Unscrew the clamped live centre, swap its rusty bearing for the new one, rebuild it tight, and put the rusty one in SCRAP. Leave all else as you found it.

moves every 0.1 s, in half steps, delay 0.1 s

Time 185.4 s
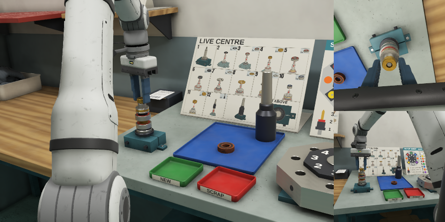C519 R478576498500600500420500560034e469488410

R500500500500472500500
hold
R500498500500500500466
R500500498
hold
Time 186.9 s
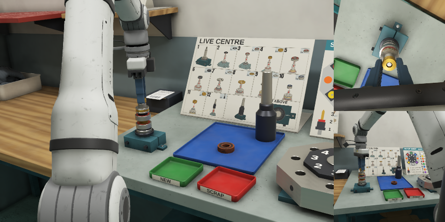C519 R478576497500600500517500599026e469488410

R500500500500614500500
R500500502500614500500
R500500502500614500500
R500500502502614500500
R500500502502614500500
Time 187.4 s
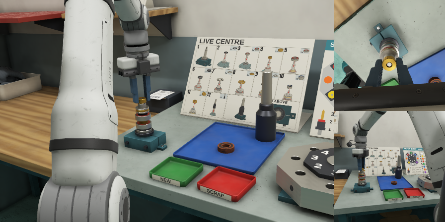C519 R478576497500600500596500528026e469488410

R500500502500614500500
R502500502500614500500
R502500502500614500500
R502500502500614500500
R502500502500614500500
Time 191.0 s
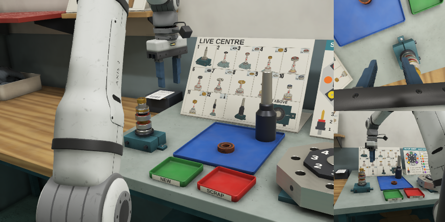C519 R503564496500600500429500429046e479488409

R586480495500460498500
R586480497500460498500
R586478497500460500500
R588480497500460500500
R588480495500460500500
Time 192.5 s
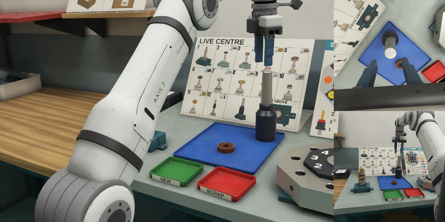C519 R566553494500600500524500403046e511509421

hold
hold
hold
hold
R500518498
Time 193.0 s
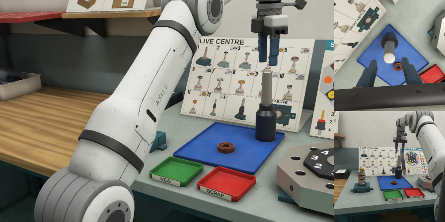C519 R567553494500600500525500403046e511510421

R500540498
R500560498
R498566500
R498558498
R500544500
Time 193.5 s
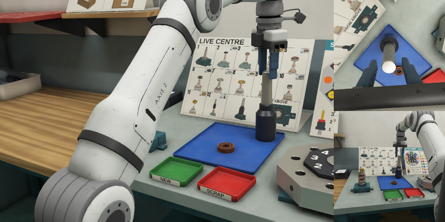C519 R567564494500600500525500403046e510508420

R500524500
hold
hold
R500500498500500498460
R500500500500500500460
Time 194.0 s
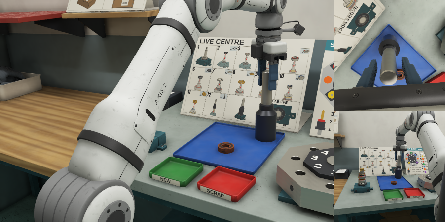C519 R567570494500600500525500403046e510508420

R500500500500500500460
R500500500500500500460
hold
hold
hold
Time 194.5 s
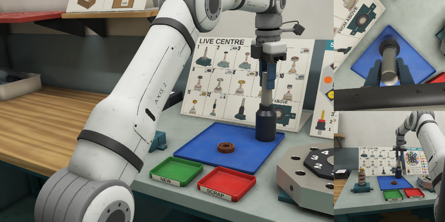C519 R567570494500600500525500403028e510508420

hold
R500482498500492500500
R496466498500482500500
R486444499500472500500
R470432500502468500500
R446428501502462498500
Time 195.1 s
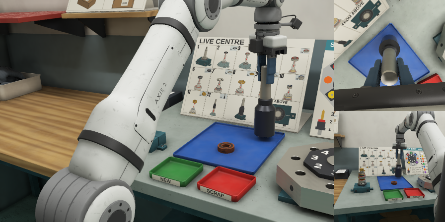C519 R565564494499600499539500408028e510508420

R424436502502460498500
R410442501500460500500
R408448501500460500500
R412450503500458500500
R410450503500458500500
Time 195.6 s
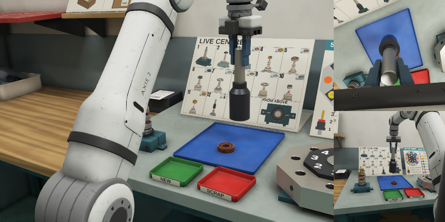C519 R543551495500600500571500430028e496496415

R410448501500460500500
R410450501500460500500
R410450501502460500500
R408450503500458500500
R410450503500458500500
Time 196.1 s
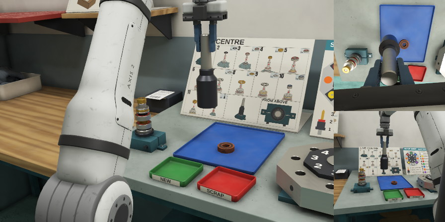C519 R522541496500600500590500457028e487491411

R410450503500460500500
R410452501502460500500
R410452501502460500500
R408460501500460500500
R408468503500460500500
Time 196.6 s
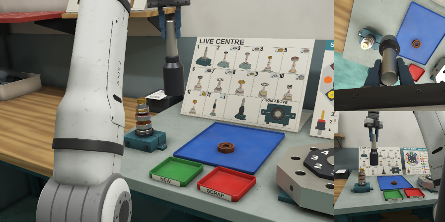C519 R499531496500600500600500493028e477487408

R408478503500460500500
R414488501500462500500
R436510500500472500500
R460528498502484500500
R484538497500494500500
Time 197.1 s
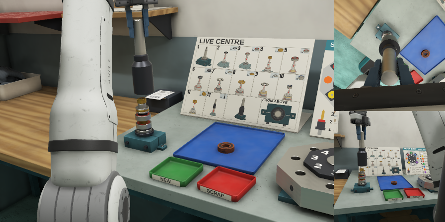C519 R479531497500600500597500523028e470486406

R496534496
R500518498
hold
hold
hold
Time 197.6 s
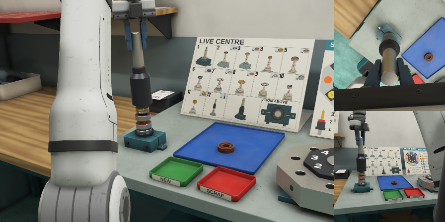C519 R477538497500600500597500525028e469485405

hold
hold
R500490496
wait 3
R500504498
R498518498
R498530498
R498532498
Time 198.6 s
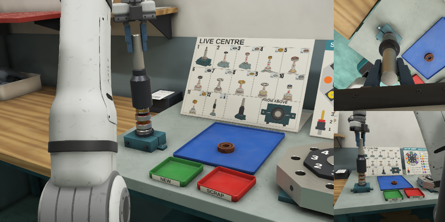C519 R478541497500600500597500525028e469485405

R500530496
R500526496
R500524496
R500520498
R500510498
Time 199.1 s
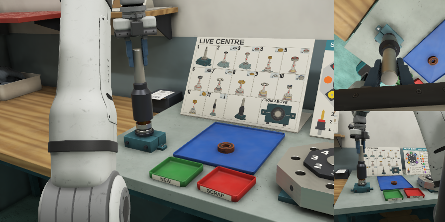C519 R477551497500600500597500525028e469485405

hold
hold
hold
hold
R500496498
R500502498
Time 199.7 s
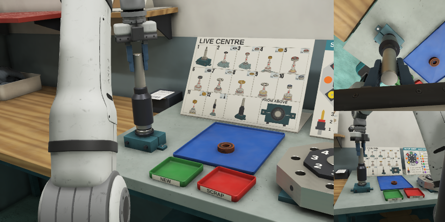C519 R477553497500600500597500525028e469485405

R500508498
R500512498
R500512496
R500510494
hold
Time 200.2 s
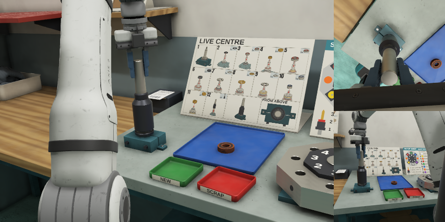C519 R477558497500600500597500525028e469486406

hold
R502496496500544500500
R502496496500590500500
R502496496500614500500
R500496496500616500500
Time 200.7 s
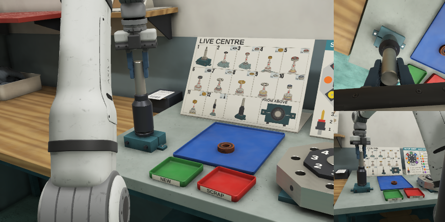C519 R477558497500600500597500475028e469486406

R500496496500616500500
R500496496500616500500
R500496496500616500500
R500496496500616502500
R500496496500616502500
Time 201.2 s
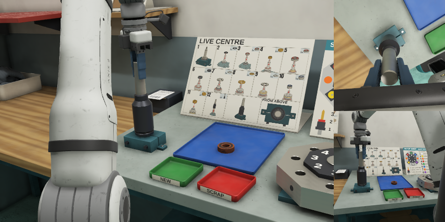C519 R477558497500600500539500408028e469486406

R500496496500616500500
R500496496500616500500
R500496496500618500500
R500496496500618500500
R500496496500616500500
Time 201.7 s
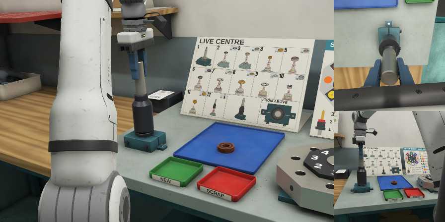C519 R477558497500600500441500419028e469486406

R500496496500616500500
R500496496500608500500
R500496496500570500500
R500496496500530500500
hold
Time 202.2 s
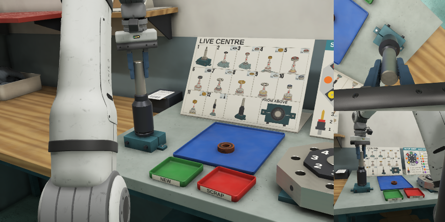C519 R477558497500600500401500488028e469486406

hold
R500504496500500500510
R500504496500500500508
hold
hold
R500502498500492500500
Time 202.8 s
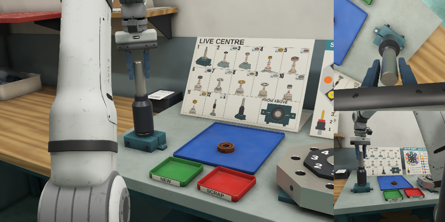C519 R477558497500600500401500489036e469486406

R500500500500454500500
R500500500500412500500
R500500500500388500500
R500500500500382498500
R500500500500382498500
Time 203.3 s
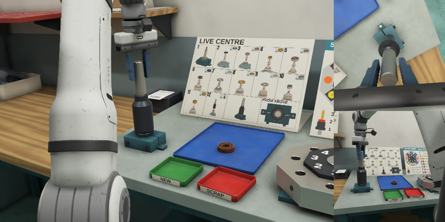C519 R477559497500600500419500441036e469486406

R500500500500382500500
R500500498498382500500
R500500498500382500500
R500498500500384500500
R500498500500384500500
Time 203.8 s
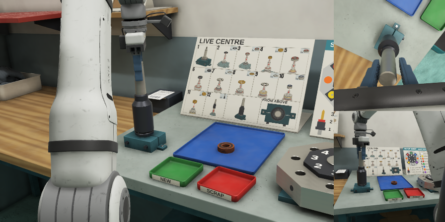C519 R477559497500600500522500402036e469485406

R500500500500382500500
R500500500500382500500
R500500500500382500500
R500500500500382500500
R500500500500382500500
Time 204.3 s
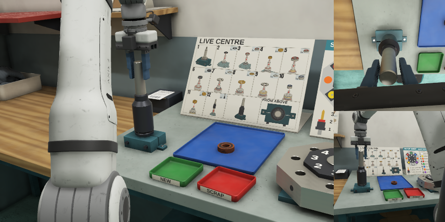C519 R477559497500600500595500470036e469486406

R500498500500384498500
R500498500500384498500
R500500500500382500500
R500500498500382500500
R500500500500382500500
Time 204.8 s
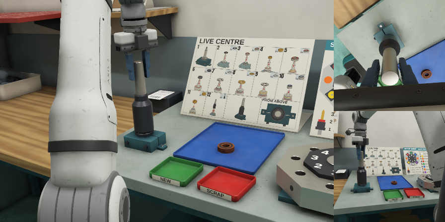C519 R477559497500600500581500559036e469486406

R500498500500382500500
R500500500500382500500
R500500500500384500500
R500500500500384500500
R500500500500382500500
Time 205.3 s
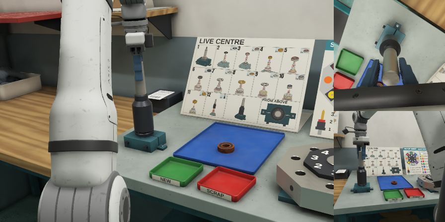C519 R477559497500600500489500599036e469486406

R500500500500382500500
R500498498502382500500
R500498500502390500500
R500498500500430500500
R500500500500472500500
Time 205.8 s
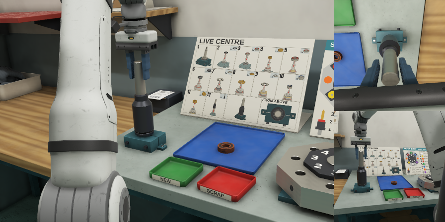C519 R478558497500600500406500535036e469486406

hold
R500500498500500500464
R500500500
hold
hold
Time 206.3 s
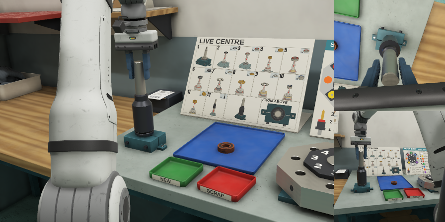C519 R477559497500600500405500530030e469486406

hold
hold
R502500500500508500500
R502500500500546500500
R502500500500590500500
R502500500500614500500
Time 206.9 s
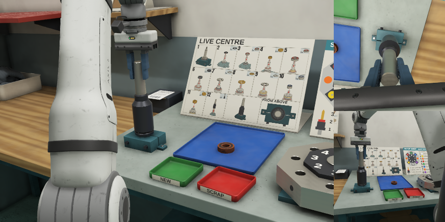C519 R477559497500600500409500541028e469486406

R502500498500618500500
R504500498500618500500
R504500498500618500500
R504500498500620500500
R504500496500620500500
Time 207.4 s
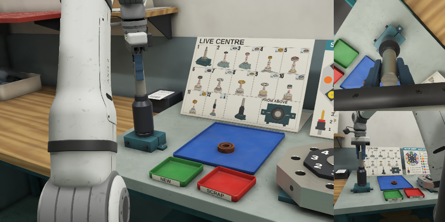C519 R477559497500600500498500600028e469486406

R504500496500620500500
R504500494500618500500
R504500494498618500500
R504500494498620500500
R504500492498620500500
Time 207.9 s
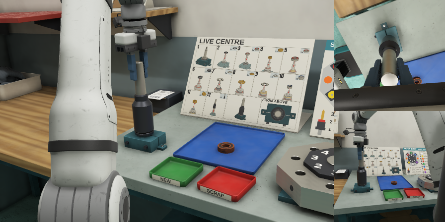C519 R477559498500600501580500561028e469486406

R502500492498620500500
R502500492498618500500
R502500492498618502500
R500500492498618502500
R500500492498620502500
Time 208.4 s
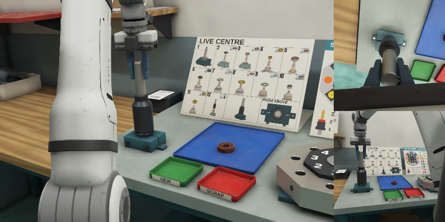C519 R478559498501600501592500461028e469486406

R498500492498620502500
R498500494500620502500
R498500494500618502500
R498500494500618502500
R498500496502618502500
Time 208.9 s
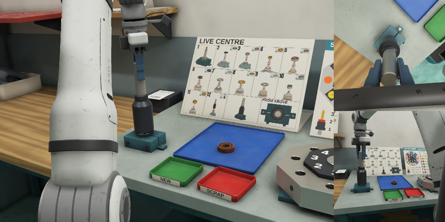C519 R478559497501600500502500400028e469486406

R498500496502620502500
R498500496502620502500
R498500498502618500500
R498500498500618500500
R498500498500612500500
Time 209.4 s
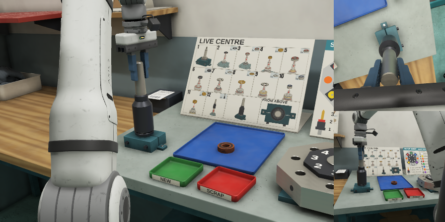C519 R478559497500600500414500448028e469486406

R500500498500572500500
R500500500500528500500
hold
hold
hold
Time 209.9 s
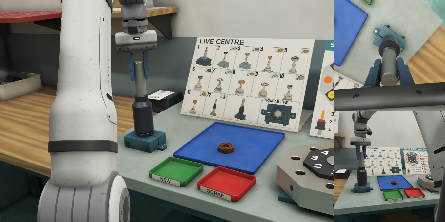C519 R477559497500600500401500489028e469486406

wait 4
R500500502500500500510
R500500502500500500508
hold
R500500500
R500500498500474500500
R500500498500430500500
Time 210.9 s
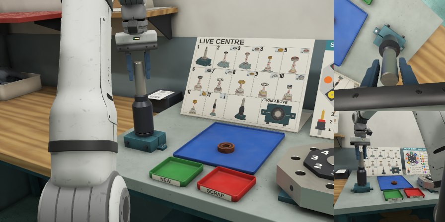C519 R478559497500600500402500483036e469486406

R500500500500396500500
R500498500500386500500
R500498500500384500500
R500500500500382500500
R500500500500382500500
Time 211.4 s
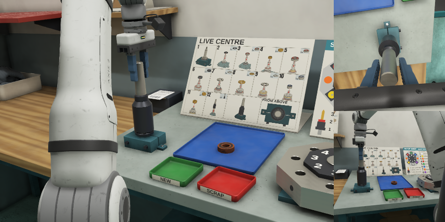C519 R478559497500600500460500408036e469486406

R500500500500382500500
R500500500500382500500
R500500500500382500500
R500500500500382500500
R500500500500384500500
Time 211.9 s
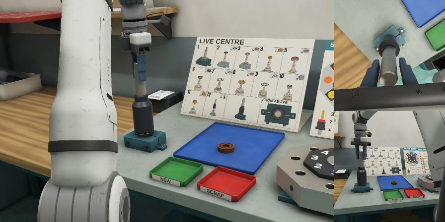C519 R478559497500600500551500414036e469486406

R500500500500384500500
R500500498500382500500
R500498498500382500500
R500498500500382500500
R500500500500382498500
